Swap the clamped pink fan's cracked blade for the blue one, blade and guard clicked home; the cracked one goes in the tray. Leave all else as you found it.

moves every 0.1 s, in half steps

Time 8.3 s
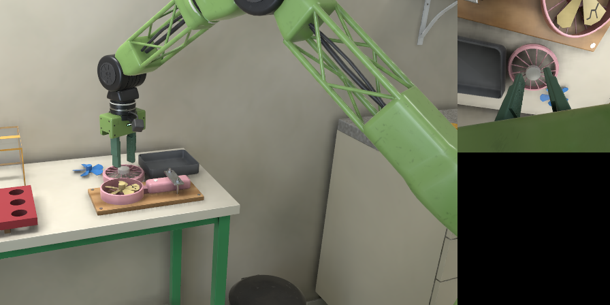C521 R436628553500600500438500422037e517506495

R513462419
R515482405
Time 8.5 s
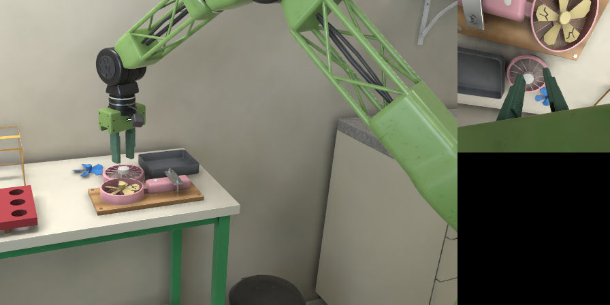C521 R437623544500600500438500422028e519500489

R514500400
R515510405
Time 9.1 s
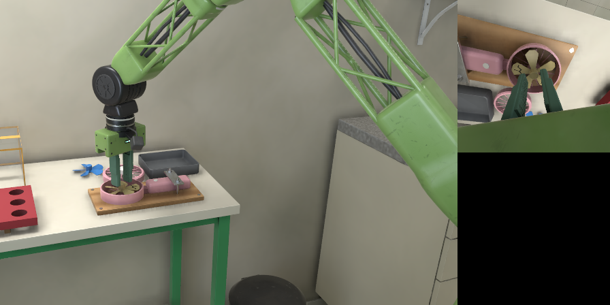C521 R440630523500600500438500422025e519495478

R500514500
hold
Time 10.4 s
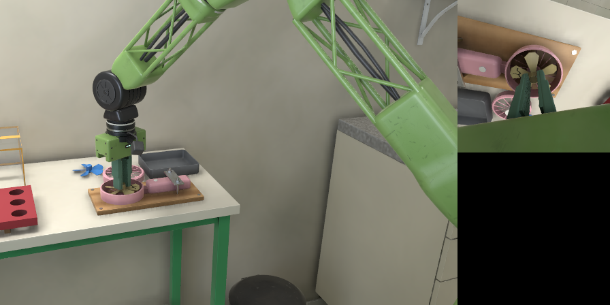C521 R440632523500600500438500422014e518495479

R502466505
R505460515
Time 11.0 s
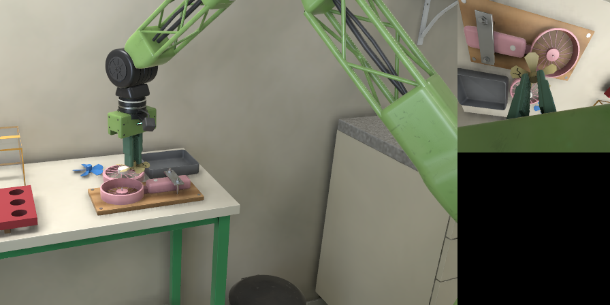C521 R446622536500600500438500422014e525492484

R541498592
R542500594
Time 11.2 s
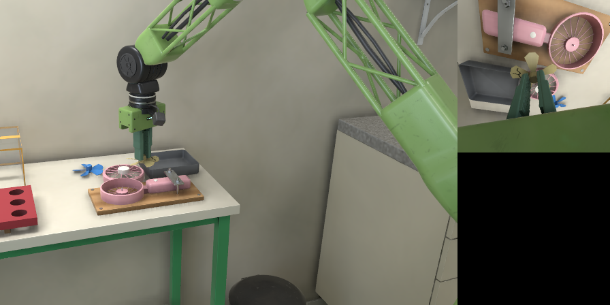C521 R450622546500600500438500422014e528493490

R540500594
R539504591
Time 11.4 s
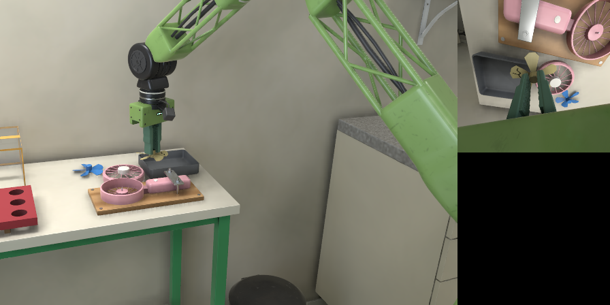C521 R455622556500600500438500422014e530495495

R537510586
R534518576
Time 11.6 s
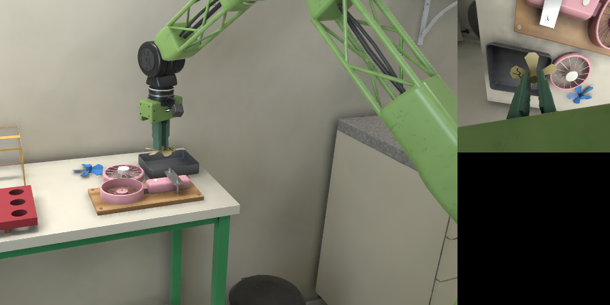C521 R459622566500600500438500422014e532497501

R524524553
R513524527
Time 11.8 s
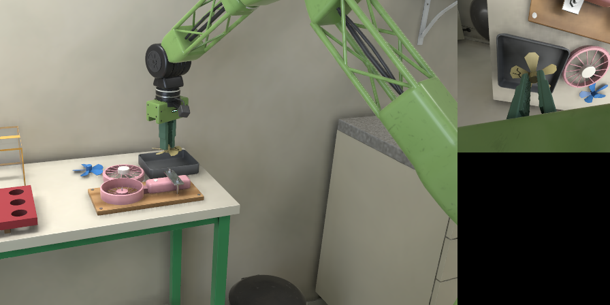C521 R461624571500600500438500422014e533500505

R504516510
hold
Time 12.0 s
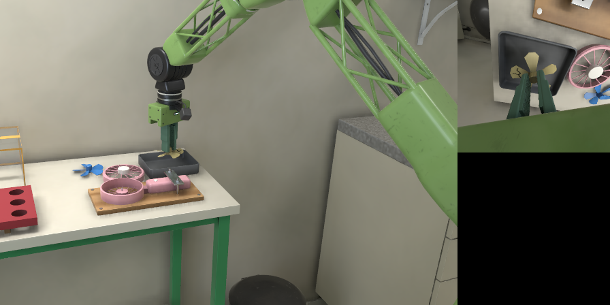C521 R462627573500600500438500422014e533501506

R500500500
hold
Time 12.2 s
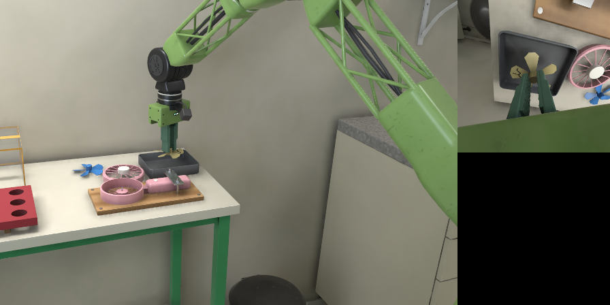C521 R462627573500600500438500422014e533501506

R500504500
R500516500
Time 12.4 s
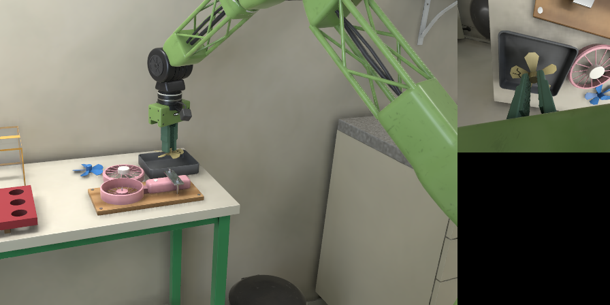C521 R462627573500600500438500422014e533501507

R500528500
R500536500
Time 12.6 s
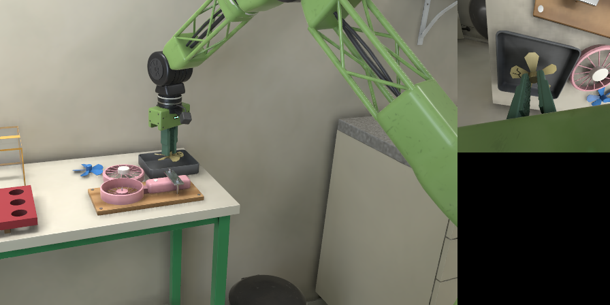C521 R462630573500600500438500422014e532502507

R501534498
R500530500
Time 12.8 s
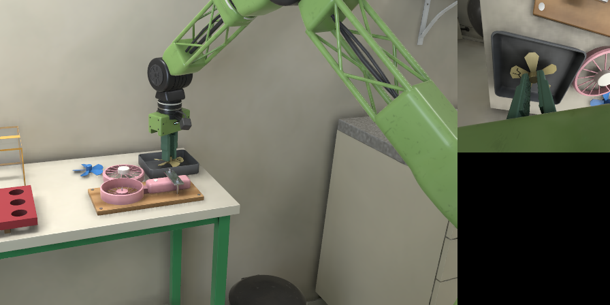C521 R462634573500600500438500422014e531504508

R500522500
R500512500
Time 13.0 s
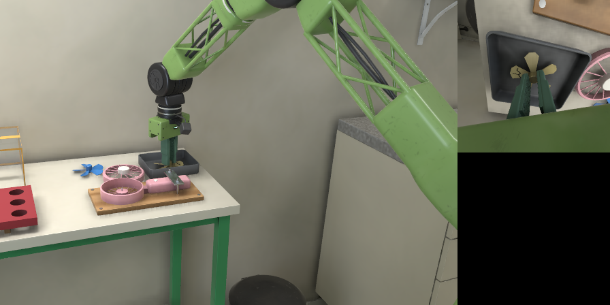C521 R462636573500600500438500422014e530505509

R500504500500500500511
hold
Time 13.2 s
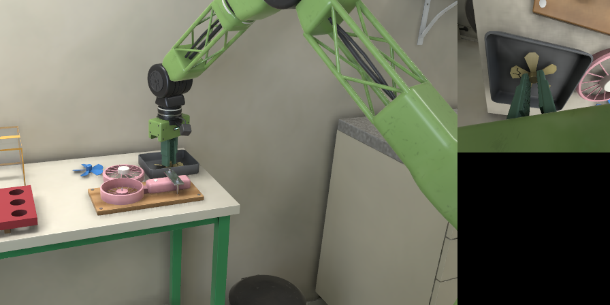C521 R462637573500600500438500422014e530505509

hold
hold
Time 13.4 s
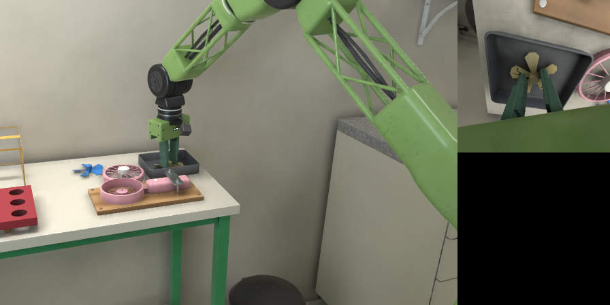C521 R462637573500600500438500422025e530505509

hold
hold
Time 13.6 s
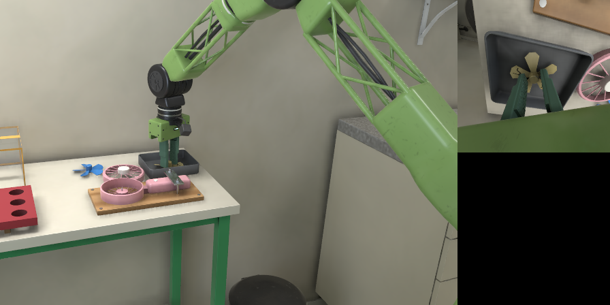C521 R462637573500600500438500422025e530505509

R498480499
R494460500
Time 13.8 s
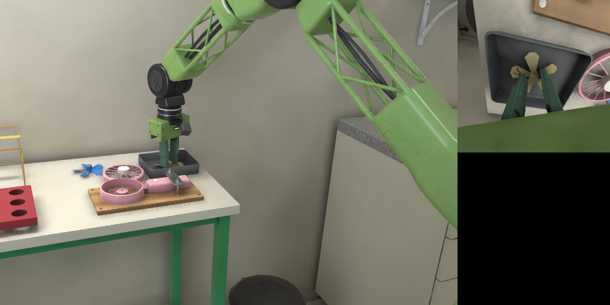C521 R462636573500600500438500422025e530505509

R474442494
R448442490
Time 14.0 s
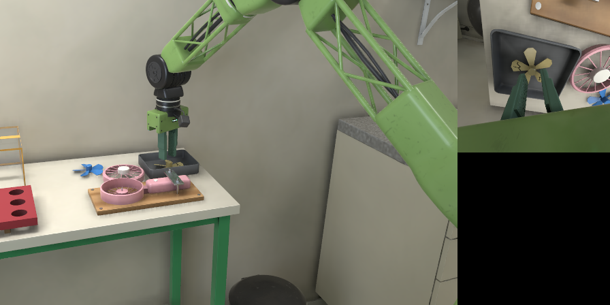C521 R460630573500600500438500422025e530503507

R421456483
R404476481
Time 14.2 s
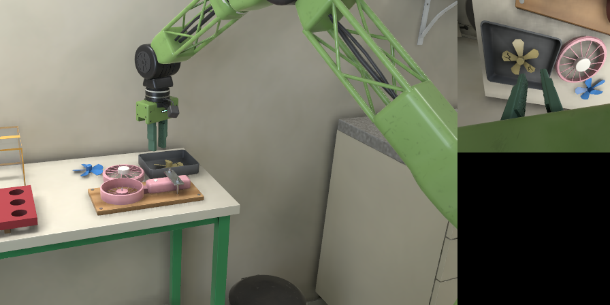C521 R452624571500600500438500422025e527504505

R396494480
R395498477
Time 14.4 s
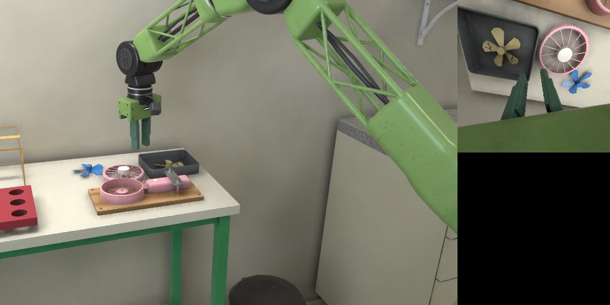C521 R441623569500600500438500422025e521509503

R395502477
R397508478
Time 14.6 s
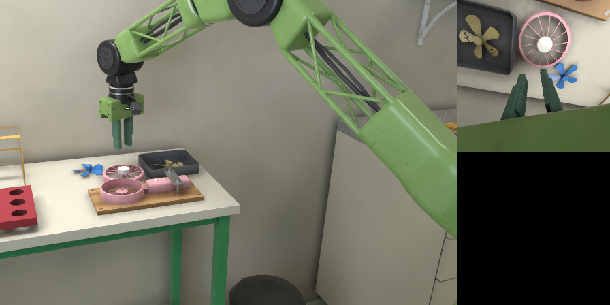C521 R429623567500600500438500422025e514515502

R404518481
R414526483
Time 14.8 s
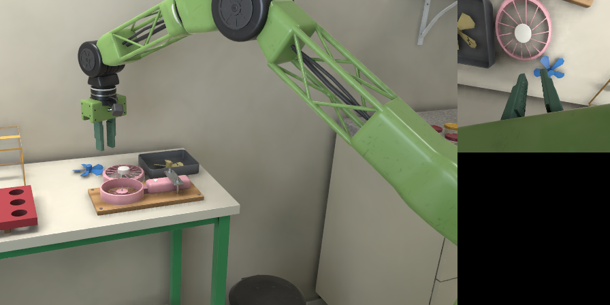C521 R419625564500600500438500422025e507522502

R442534488
R470534494
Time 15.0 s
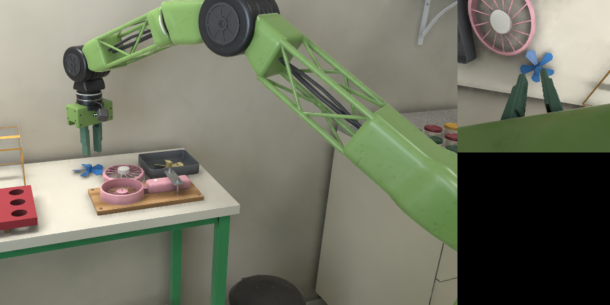C521 R412628563501600500438500422025e502528501

R492520499
hold
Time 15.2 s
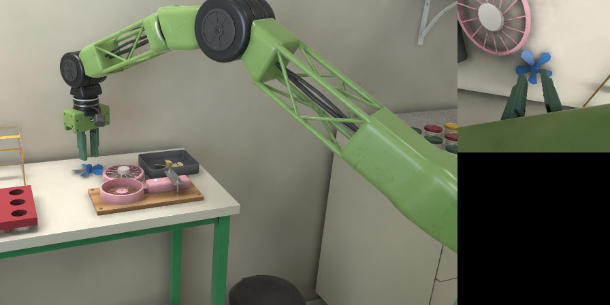C521 R411631563500600500438500422025e501530502

R500500500
hold
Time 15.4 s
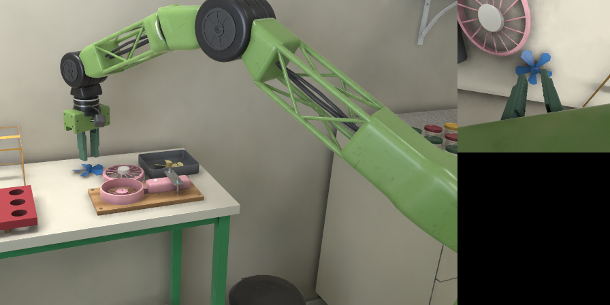C521 R411631563500600500438500422025e501530502

hold
R502500501
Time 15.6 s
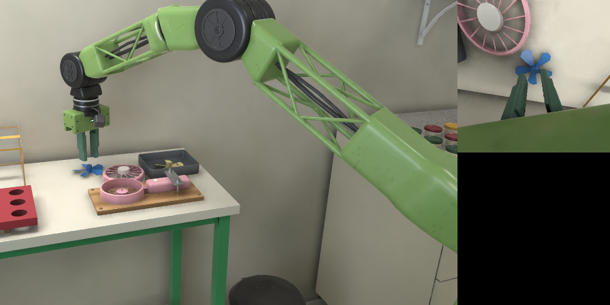C521 R411631563500600500438500422025e501530502

hold
hold
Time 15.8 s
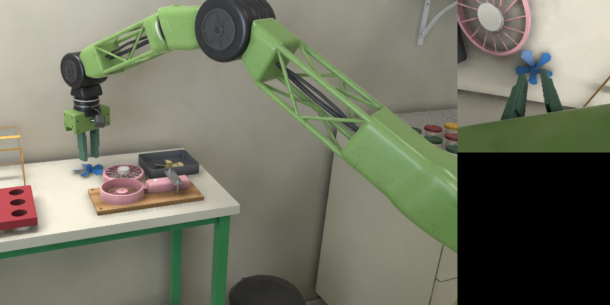C521 R411631563500600500438500422025e501530502

R499516497
R497530497
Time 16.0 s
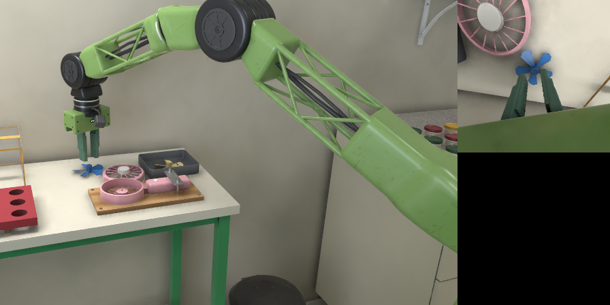C521 R411631563500600500438500422025e501531502

R499536497
R500526500
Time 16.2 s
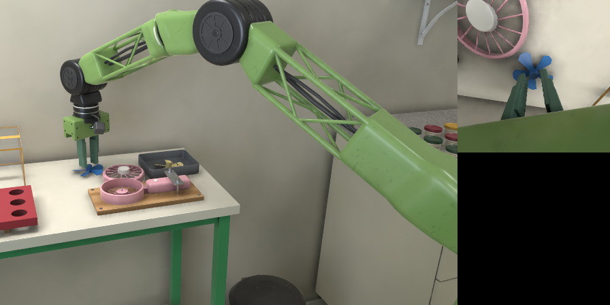C521 R410636562500600500438500422025e500532502

R500514500
hold
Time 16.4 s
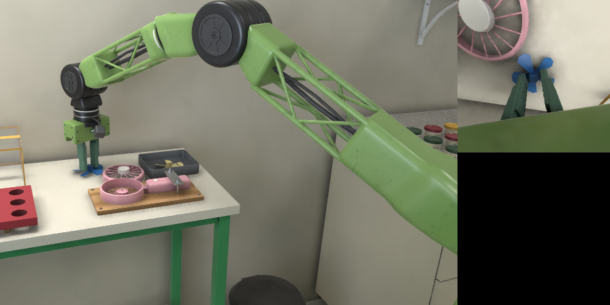C521 R410638563500600500438500422025e500533502

hold
R500500500500500500475
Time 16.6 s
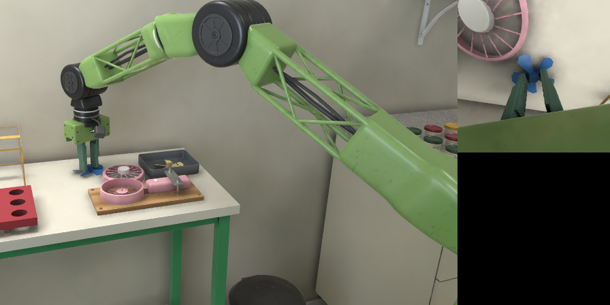C521 R410638562500600500438500422025e500533502

hold
hold
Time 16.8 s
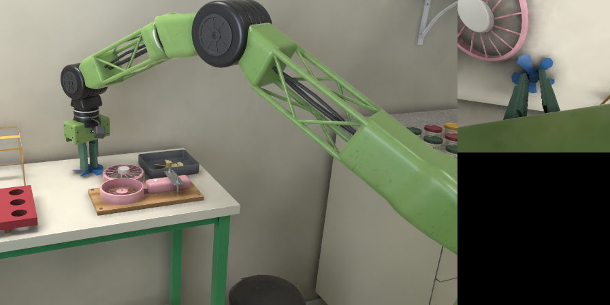C521 R410638562500600500438500422015e500533502

hold
hold
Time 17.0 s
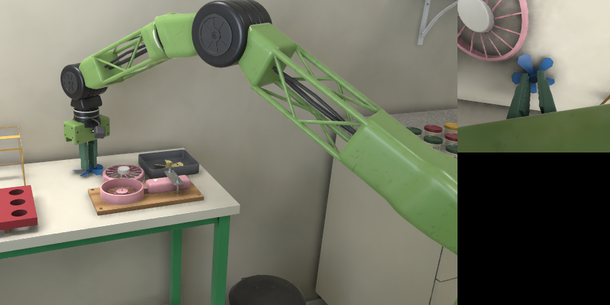C521 R410638562500600500438500422014e500533502

hold
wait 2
R500480500
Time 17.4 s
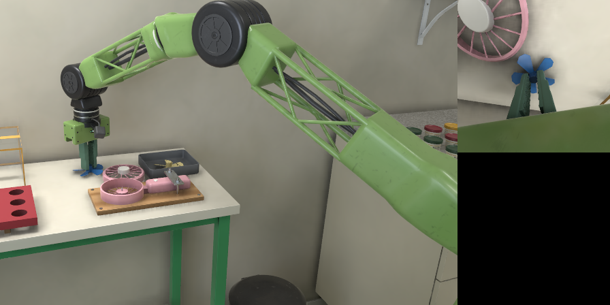C521 R410638562500600500438500422014e500533502

R501458496
R513436484
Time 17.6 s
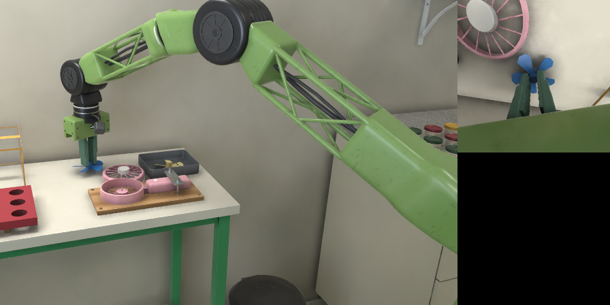C521 R411633562500600500438500422014e501531502

R524432467
R541442445
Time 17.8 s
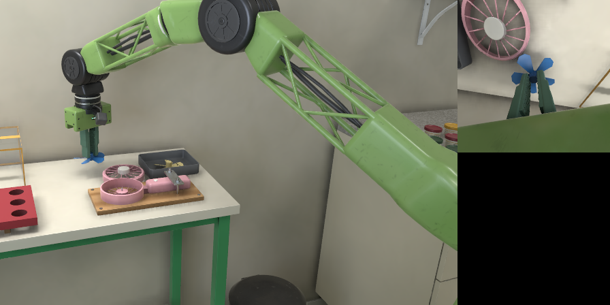C521 R413626559500600500438500422014e504524499

R555464427
R563484418
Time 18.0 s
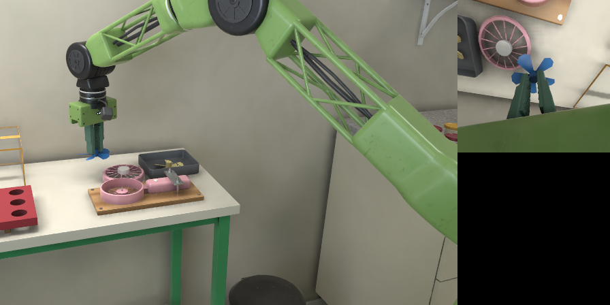C521 R419622551500600500438500422014e509514493

R565492414
R565500414
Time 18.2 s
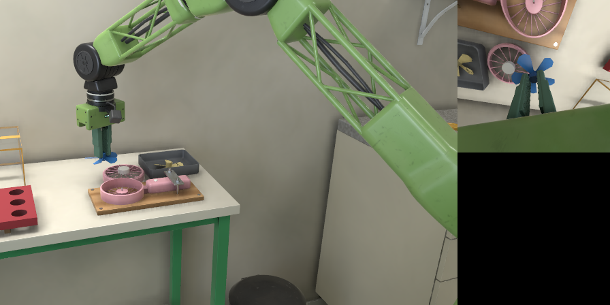C521 R426622542499600501438500422014e513505488

R564504416
R559512422
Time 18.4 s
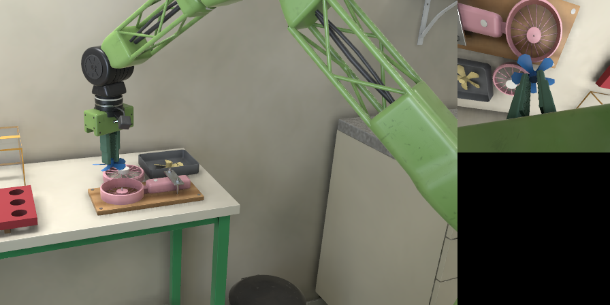C521 R433622533500600501438500422014e518498482

R551522432
R532530457
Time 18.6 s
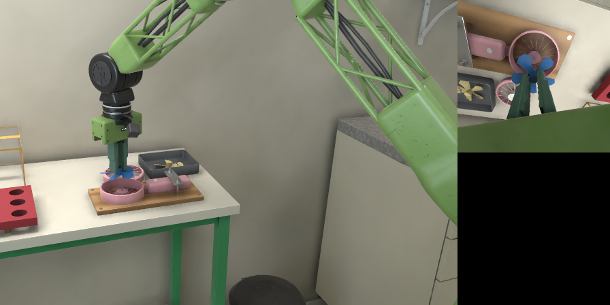C521 R438624525500600501438500422014e520493478

R514530480
R504522495
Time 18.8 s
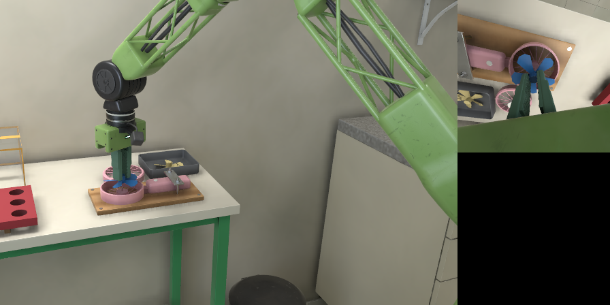C521 R440628523500600500438500422014e520493478

R501506498
hold
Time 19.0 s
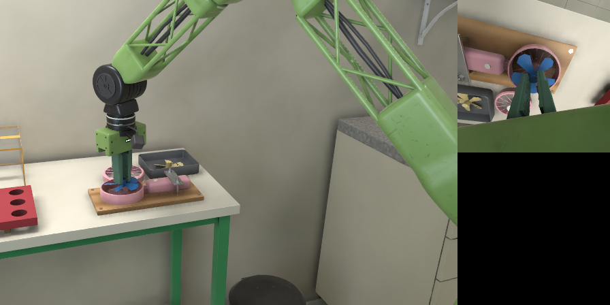C521 R441628523500600500438500422014e520494478

hold
hold
R500506500
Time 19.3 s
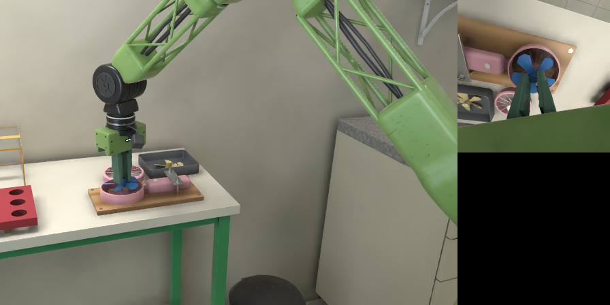C521 R440628523500600500438500422014e520494478

R500512500
R500516500
